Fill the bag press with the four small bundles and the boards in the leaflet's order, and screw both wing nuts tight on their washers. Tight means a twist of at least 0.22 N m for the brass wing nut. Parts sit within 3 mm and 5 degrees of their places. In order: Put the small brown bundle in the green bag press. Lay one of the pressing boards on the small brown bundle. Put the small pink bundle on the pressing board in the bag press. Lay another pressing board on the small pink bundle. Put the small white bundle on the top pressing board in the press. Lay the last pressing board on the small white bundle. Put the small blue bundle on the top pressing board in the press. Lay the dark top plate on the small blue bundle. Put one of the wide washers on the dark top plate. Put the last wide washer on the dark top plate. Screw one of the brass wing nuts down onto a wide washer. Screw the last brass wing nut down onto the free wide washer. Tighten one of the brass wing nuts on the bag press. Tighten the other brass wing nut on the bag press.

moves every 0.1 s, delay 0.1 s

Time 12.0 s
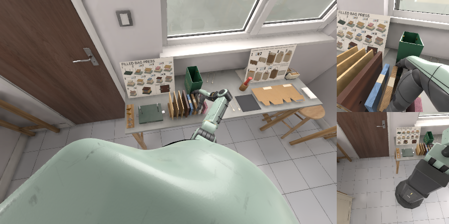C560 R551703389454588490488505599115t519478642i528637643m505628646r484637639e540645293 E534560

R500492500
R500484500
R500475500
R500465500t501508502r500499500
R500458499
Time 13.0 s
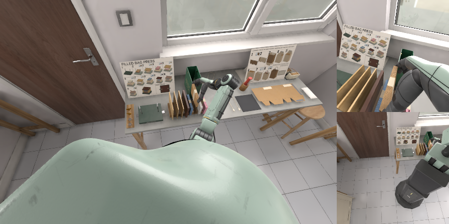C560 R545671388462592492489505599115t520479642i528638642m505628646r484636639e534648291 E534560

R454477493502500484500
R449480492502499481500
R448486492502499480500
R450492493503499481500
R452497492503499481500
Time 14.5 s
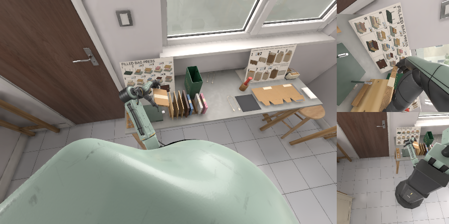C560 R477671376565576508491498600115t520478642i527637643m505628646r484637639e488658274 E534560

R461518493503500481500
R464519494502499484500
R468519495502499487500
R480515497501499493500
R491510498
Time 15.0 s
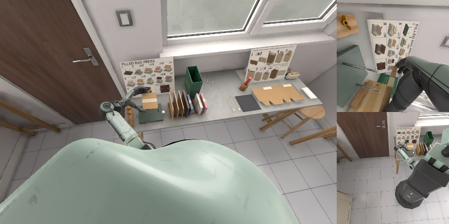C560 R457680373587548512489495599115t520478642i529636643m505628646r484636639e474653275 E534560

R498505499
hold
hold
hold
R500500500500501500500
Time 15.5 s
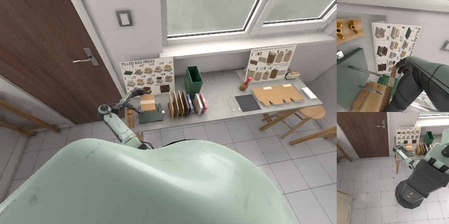C560 R455683372587547513488495599115t519478642i529636643m505628646r484636639e472652275 E534560

hold
Rt501506501i498486505r500501500
hold
R500501500500500499500
R500509500502499497500
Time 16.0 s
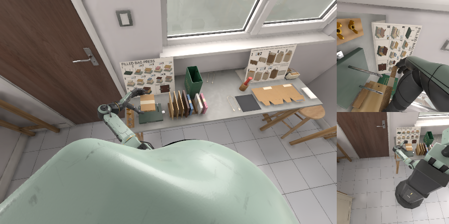C560 R455683372587547512489495599115t521478642i528636643m505628646r484637639e472652276 E534560

R500518500504499495500
R500529500503500496500
R499536500502500498500
R499538500t498506502r500499500
R500538499
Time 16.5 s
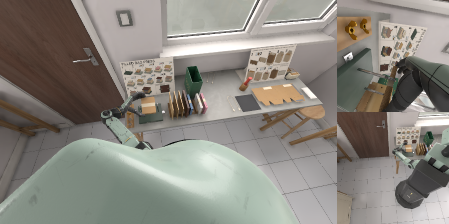C560 R455695373590541515488491599115t521478642i528636643m505628646r484637639e470651277 E534560

R500534500
R500530500
R499525501
R500519500
R500512500
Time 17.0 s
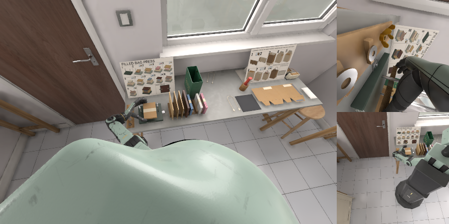C560 R455713373590540515488491599115t520478642i528636643m505628646r484636639e462644283 E534560

R500507500
R500504500
hold
hold
hold
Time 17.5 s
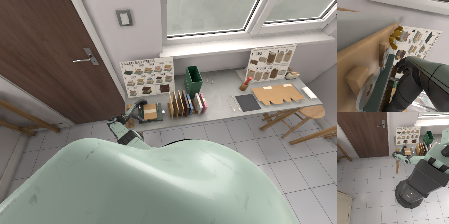C560 R455717373590541515488491599115t519478642i528636643m505628646r484636639e459640287 E534560

Rt500504501r500501500
Rt500503500i499488504m500501500
Rt500502500i499489504
Rt500502500i499491504m500502500
Rt500502501
Ri500492503
Rt501501501i500494502
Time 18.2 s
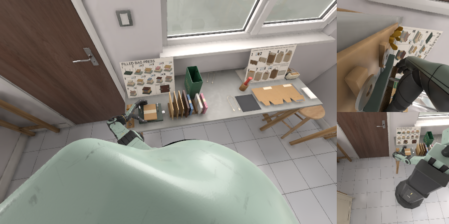C560 R455717373590541515488491599115t519476641i527636643m505630646r484637639e459640287 E534560

Rt500501500i500498501
Rt500501500i500501500
Rt500500499i500501499m500501499r500501499
Rt499499499i500501499r500502499
Rt499498499i500501499m500502499r500502498
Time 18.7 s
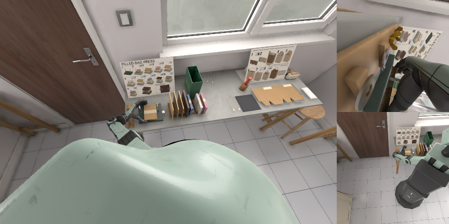C560 R455717373590541515488491599115t519475640i528636643m505631646r484637638e459640287 E534560

Rt497497498i500504498m500504498r500504497
Rt500493497i500507495m500510494r500507495
Rt501494497m500510493
Rt502497499m500508495r500503498
Rt501500500
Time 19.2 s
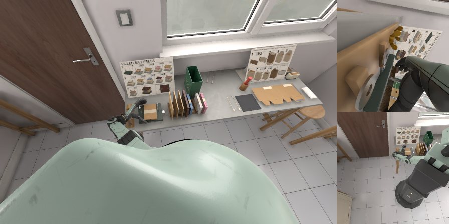C560 R455717373590541515488491599115t519468637i528643638m505641639r484645633e459640287 E534560

Rr500499501
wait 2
R500493500
R500485500i499499500
R500481500
R501475499500500499500
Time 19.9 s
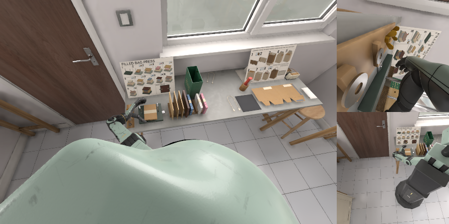C560 R455714373590541515488491599115t519468637i528644637m505644638r484644634e463644283 E534560

R501470499
R500466500
R500462500
R500459500
R500457500
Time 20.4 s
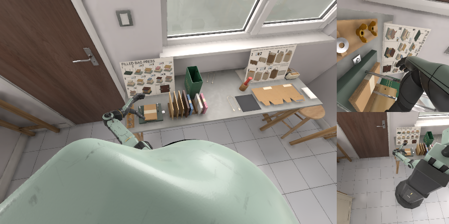C560 R455697373590541515487491599115t519468637i527643637m505644638r484644634e470651277 E534560

R500461500
R500470500
R500481500
R500491500
hold
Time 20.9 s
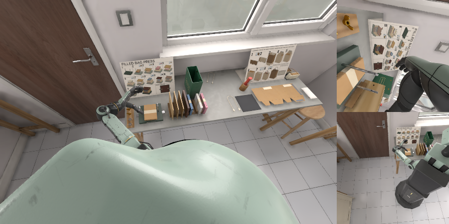C560 R455678373590541515487491599115t519468637i527643637m505644638r484644634e471652275 E534560

hold
hold
Rt500501501i501499502r500499500
Rt501506505i502493507m501496504r499477506
Rt502512508i503489508m502489508r500431496
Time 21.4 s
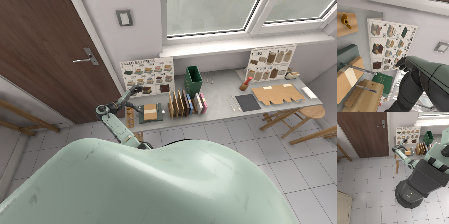C560 R455678373590541515488491599115t519469637i527643639m505643638r484643634e471652275 E534560

Rt498516509i502482510m503487509r502415467
Rt502512506i502490505m502487507r503438446
Rt500507503i501493503m501492504r503474458
Rr501494481
Ri500501500r500499492
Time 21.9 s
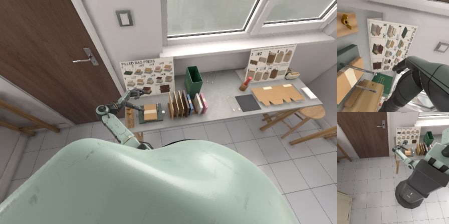C560 R455678373590541515488491599115t520486647i531624650m508627649r486549587e471652275 E534560

R501500500499500500500t499502500i500499500m500498500r500499494
R504499502493501501500t499505501i500496500m500494500
R509497503486502502500t500508501i500492500m500491500
R514495505480503503500t500510501i500491500m500490500
R518495506475503504500t500510500i500490500m500490500
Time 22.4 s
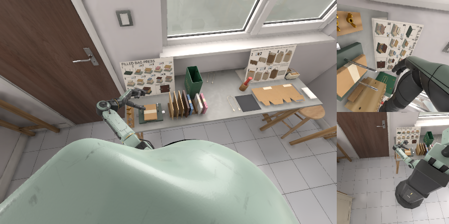C560 R457677373590544507490506599105t520494649i530617650m508619649r486548580e471651278 E534560

R520494506473501505500t500510500i500490500m500490500
R520494505472499507500t500510500i500490500m500489500
R520494505473498510500t500511500i500490500m500489500
R521495505475496511500t500511500i500489500m500489500
R522496505476493513500t500511500i500489500m500489500
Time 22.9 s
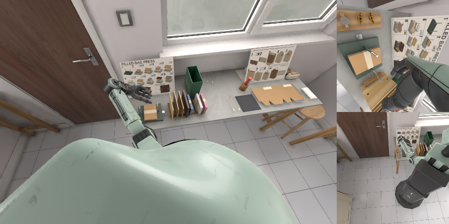C560 R468675375584552483484553583072t520510649i530600650m508601650r486548580e473645291 E534560

R522496505477492515500t500510500i500489500m500489500
R523497504480490516500t500509500i500490500m500489500
R523498503484488518500t500509500i500489500m500490500
R524498502489486520500t500509500i500489500m500490500
R525499502495484521500t500510500i500489500m500489500
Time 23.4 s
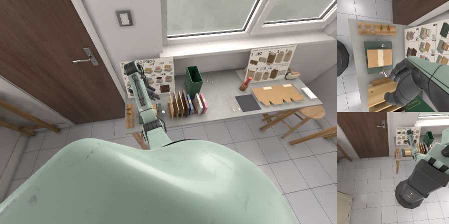C560 R480674377571567477451570552039t520525649i531583650m508584650r486548580e483641302 E534560

R525501501497483522500t500510500i500495500m500490500
R525503502497483522500t500510500i500495500m500495500
R525505502498483522500t500504500m500497500
R525506502498482522500t500504500
R524506502499481521500t500504499i500497499m500497499r500500499
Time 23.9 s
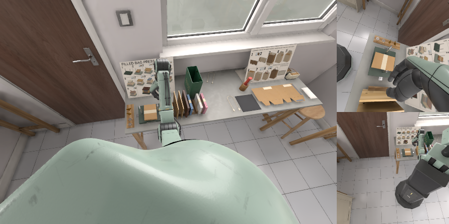C560 R492676379542590493413543524017t520538649i531573650m508573650r486548580e501645302 E534560

R524507502501481520500t500502500i500500499m500499500
R524508502503481520500i500501500m500501500
R522507502505482519500
R518506501505485515500
R513505500505489511500
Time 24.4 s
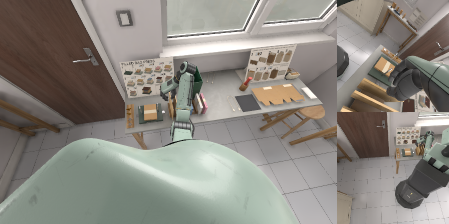C560 R502680381507600507401507490014t520540649i531573650m508573650r486548579e516644303 E534560

R507503500503494506500
hold
hold
R499503499
R500507499
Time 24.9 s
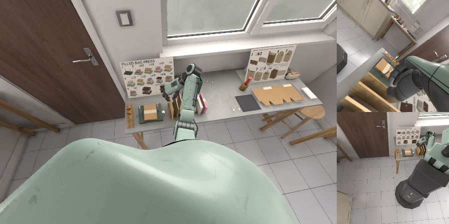C560 R505681381498599511402500483014t520540649i531573650m508573650r486548579e520643303 E534560

R500510498499501499500
R500512498
R499512499
R500511500
R500509500
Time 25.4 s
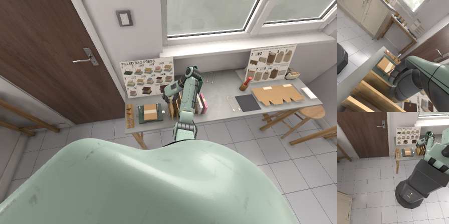C560 R505687380499600510401501484014t520540649i531573650m508573650r486548579e519644302 E534560

R500506500
R500503500
hold
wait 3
Rt500502500i500498500m500499500
Rt500506500i500495500m500496500
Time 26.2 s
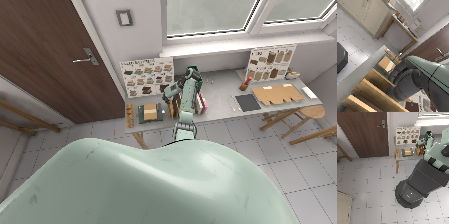C560 R505689380499600510401501484014t520540649i531573650m508573650r486548579e519645301 E534560

hold
Rt500505500i500495500m500495500
Rt500505500i500495500m500495500
Rt500500499i500499500m500495500
Rt500505498i499498499m500499499
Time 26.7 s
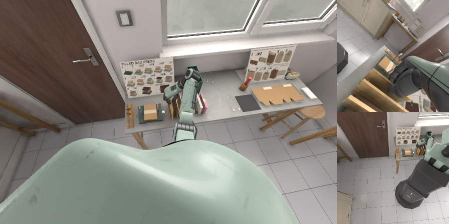C560 R505689380499600510401501484003t520545650i531567651m508567650r486548579e519645301 E534560

Rt501513495i499495497m500497497r500501497
Rt502520493i498492497m499494496r500500496
Rt502520493i498491497m499492496
Rr500500497
Rr500500497
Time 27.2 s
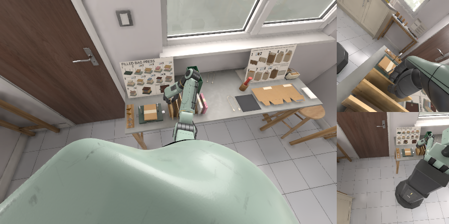C560 R505689380499600510401501484001t519547648i530567650m508567649r486548576e519645301 E534560

Rt502518493r500500497
Rr500501497
Rr500501497
hold
Rr500501497
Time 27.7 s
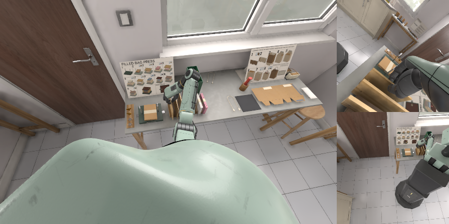C560 R505689380499600510401501484001t519547648i530567650m508567649r486549571e519645301 E534560

R500498500
R501490499502500500500
R500482496505500501500r500502499
R498475493509498500500
R494472491511496498500
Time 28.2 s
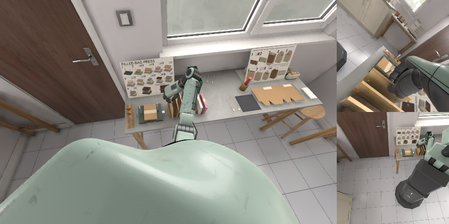C560 R505684379498599515401501483001t519547648i530567650m508567649r486551568e519646300 E534560

R487480491513492493500
R480492490515488489500
R477497490515486488500
R478498490515486488500
R478498490515486487500
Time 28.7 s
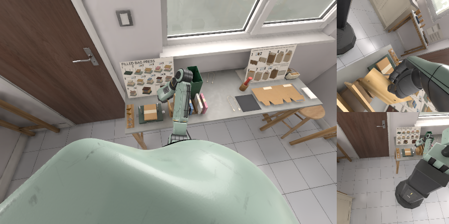C560 R496676375508590542408523467001t519548648i530567650m508567649r486552567e513653290 E534560

R479499489516486487500
R479499489516487488500
R480500489516487488500
R482502488516487487500
R484503487516486487500
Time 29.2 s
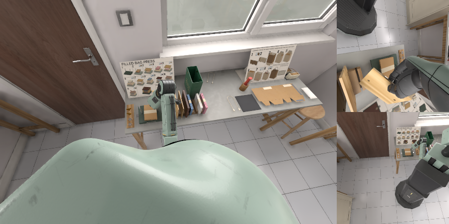C560 R485675371513570570428556458001t520548648i530567650m508567649r486552567e505659275 E534560

R485503487516486488500t502517494i499490496
R485504487516487488500
R487506487516487488500
R488507486517487488500
R489507486517487488500
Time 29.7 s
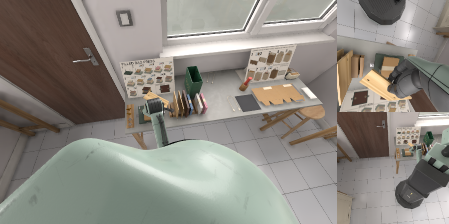C560 R477676365506542590455582464001t519547648i531566650m508567649r486552567e504664254 E534560

R490507486517487488500
R490509487517487488500
R490511489517487488500
R491514491517487488500
R492517494516487488500
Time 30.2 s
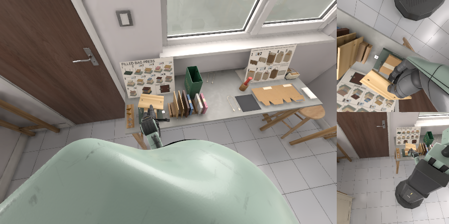C560 R470680359488512599483598486001t519547648i531566650m508567649r486552567e512665233 E534560

R493517496513489490500
R495516497510491492500
R498512499505495496500
R500508500
R500503500500500500500
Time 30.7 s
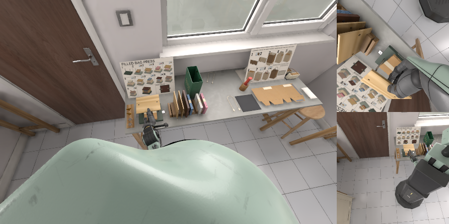C560 R467687357473496596498600503001t519547648i531566650m508567649r486552567e517663223 E534560

hold
hold
hold
R500502500501500501500
R501503501502500502500
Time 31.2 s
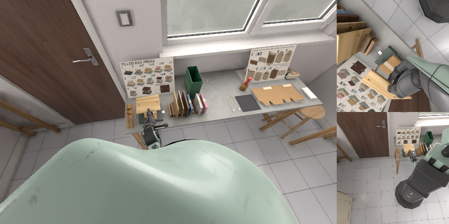C560 R466687357473496596498600503001t519547649i531566650m508567649r486552567e517663223 E534560

R501504501503500503500
R500503500503500503500
R500503500503500502500
R500503500502499502500
R501502500
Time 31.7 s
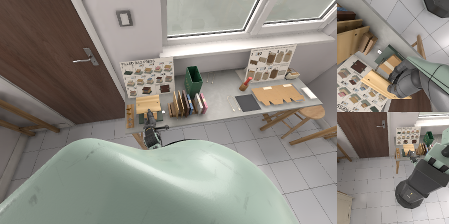C560 R467689357473490596494599508001t519547649i531566650m508567649r486552567e517663222 E534560

hold
R500500500
hold
hold
R500502500501501501500
R500504500
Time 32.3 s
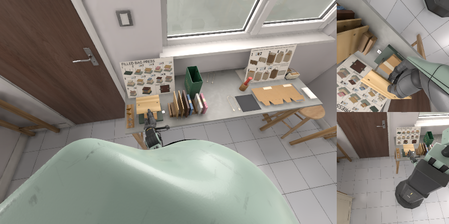C560 R467690357473490596493599509001t519547649i531566650m508567649r486552567e517663221 E534560

R499505500
R499504500
R500504500
R501504500
hold
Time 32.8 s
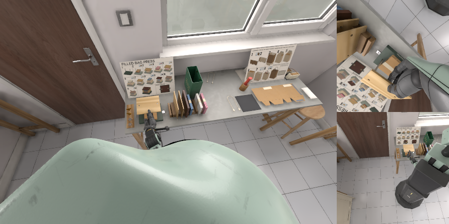C560 R467692357474489596492599509001t519547649i531566650m508567649r486552567e518663222 E534560

hold
hold
R500506500497499499500
R500514500494499499500
R500519500493500499500
R499521500493500499500
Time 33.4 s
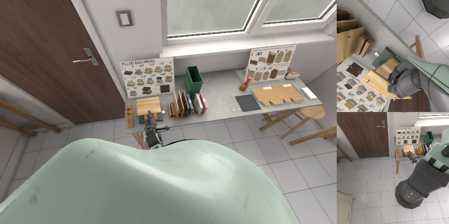C560 R467697357473495596493600503001t519547649i531566650m508567649r486552567e516663223 E534560

R499519500495499499500
R500515500
R501511499499500500500t503518494
R500507500
hold
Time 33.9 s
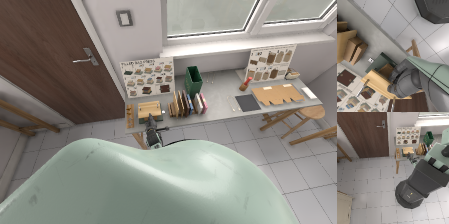C560 R467706357472501596494600497001t519547649i531566650m508567649r486552567e515664224 E534560

hold
hold
hold
R500498500t502514495i498493498m500494498
R500497500t501505498i499498499m500498499
R500496500t500499500i500500499m500501500
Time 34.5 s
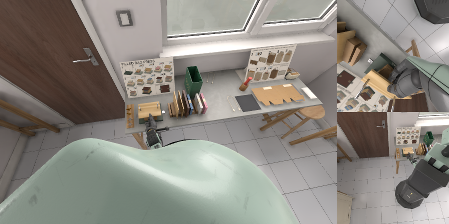C560 R467706357472502596494600497001t520547649i531566650m508567649r486552567e515664225 E534560

R500497499i500501500
R501498498m500501500
R501499497t500500499i500501500m500501500
R501500496t500497500i500502500m500503500
R501502495t500493500i500506500m500506500r500498503
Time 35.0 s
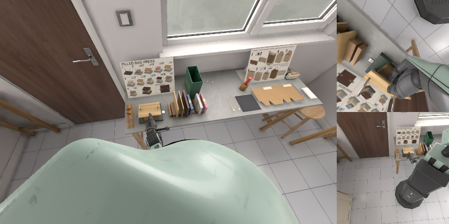C560 R467705357472502596494600497006t520544649i531568650m508569650r486552567e516664224 E534560

R501504494r500497507
R501507494t500497500i500503500m500503500r500497508
R501510494r500499507
R501511493m500499500r500500505
R501508491
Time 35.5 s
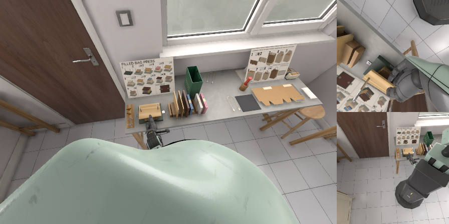C560 R467708354472501596494600497018t519538649i531574650m508575650r486548576e517663222 E534560

R502504488m500499500r500500502
R503500486
R502496487
R502495489
R501496491
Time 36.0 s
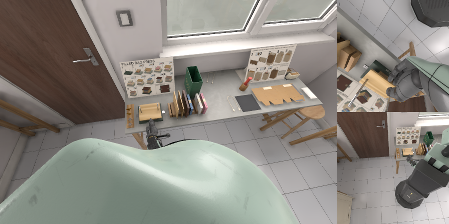C560 R468709347472502596494600497017t519538649i531574650m508574649r486549579e520662217 E534560

hold
R501500499
hold
R500500500
R500497499
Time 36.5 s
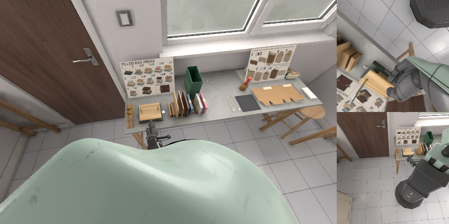C560 R469708345472502596494600497017t519538649i531574650m508574649r486549579e522661215 E534560

R500484496
R501470493499501501500
R500463491496507505500
R500462491493514510500
R502463494491519514500
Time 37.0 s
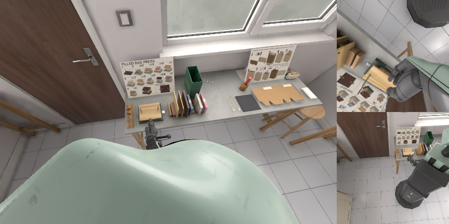C560 R469697342477504597491599494017t519538649i531574650m508574649r486549579e524660213 E534560

R505465497490521516500
R510469501490521517500
R515472505490521517500
R520476509490522516500
R523480512491522516500
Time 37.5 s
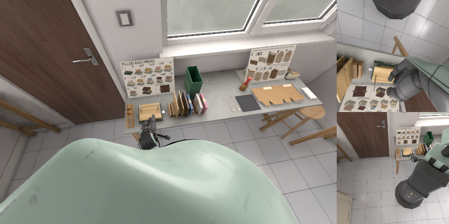C560 R475680341510521597459590485017t519538649i531574650m508574649r486549580e521662220 E534560

R525484514491522517500
R527487515491522517500
R528488517491522516500
R528489517491522516500
R529490517492522516500
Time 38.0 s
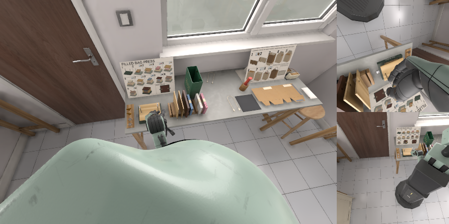C560 R490672347537545582428570494017t519538649i531574650m508574649r486549580e510665234 E534560

R529489518492523516500
R530489518492523516500
R530490517492522516500
R531492517493521517500
R532493518493521517500
